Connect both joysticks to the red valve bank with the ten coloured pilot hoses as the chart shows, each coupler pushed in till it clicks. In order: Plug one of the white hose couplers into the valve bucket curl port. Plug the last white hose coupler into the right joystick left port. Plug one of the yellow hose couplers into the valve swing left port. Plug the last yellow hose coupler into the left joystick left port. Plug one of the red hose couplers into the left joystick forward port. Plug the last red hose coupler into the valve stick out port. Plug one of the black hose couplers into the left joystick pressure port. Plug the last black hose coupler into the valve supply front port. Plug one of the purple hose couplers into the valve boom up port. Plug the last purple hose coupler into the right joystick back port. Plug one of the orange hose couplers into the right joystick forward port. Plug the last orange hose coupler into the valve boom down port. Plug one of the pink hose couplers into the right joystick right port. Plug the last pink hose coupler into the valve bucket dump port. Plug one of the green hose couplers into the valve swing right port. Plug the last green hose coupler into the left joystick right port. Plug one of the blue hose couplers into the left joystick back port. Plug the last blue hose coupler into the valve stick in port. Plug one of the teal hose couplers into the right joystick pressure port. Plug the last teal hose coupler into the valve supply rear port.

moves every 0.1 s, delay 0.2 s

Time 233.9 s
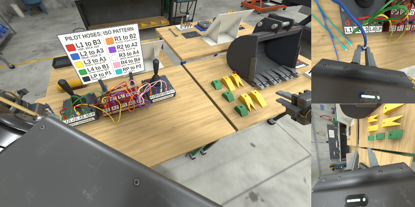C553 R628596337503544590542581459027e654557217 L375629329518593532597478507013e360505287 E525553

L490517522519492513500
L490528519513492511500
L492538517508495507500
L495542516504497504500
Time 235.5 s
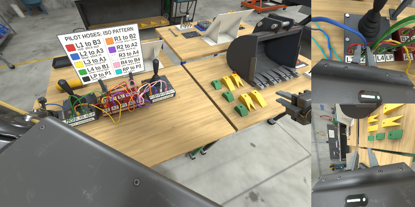C553 R628597337503544590542581459027e653557217 L370648348489574566599501515013e352538295 E525553

L505494490
L508497485
L510500482
L510504482
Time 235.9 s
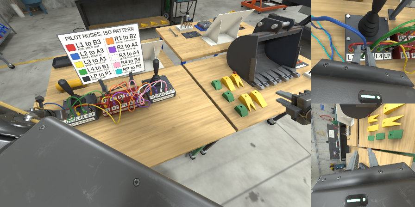C553 R628596337503544590542581459027e654557217 L371644345489575566599501515013e352534293 E525553

L506510487
L503515493
L501516499
L500514502
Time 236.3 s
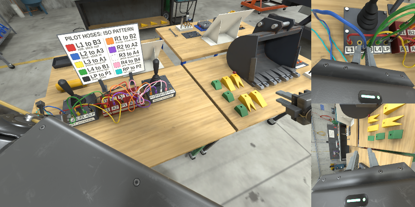C553 R628596337503544590542581459027e654557217 L374646339490575565599501515013e352536294 E525553

L496508508
L493503512
L491500516
L491500517
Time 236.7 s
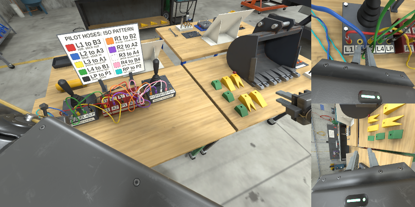C553 R628596337503544590542581459027e654557217 L373651341490575565599501515013e352542297 E525553

L492500514
L494500511
hold
hold
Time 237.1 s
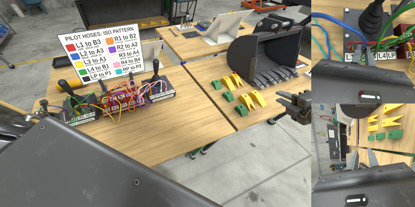C553 R628596337503544590542581459027e654557217 L370651346490575565599501515013e352540297 E525553

hold
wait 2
L500500501501499500500
L500501501
L500503501501499499500
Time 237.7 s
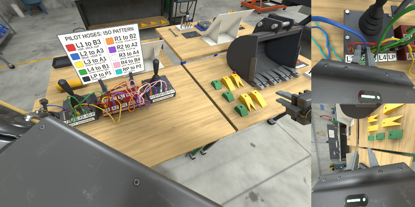C553 R628596337503544590542581459027e654557217 L370651347490575565599501515013e352539296 E525553

L500505501
L500506501
L500506501
hold
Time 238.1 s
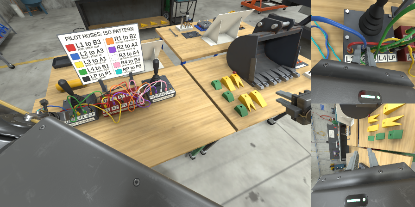C553 R628596337503544590542581459027e654557217 L370652347490574566599500516013e352541297 E525553

L500504501
hold
hold
hold
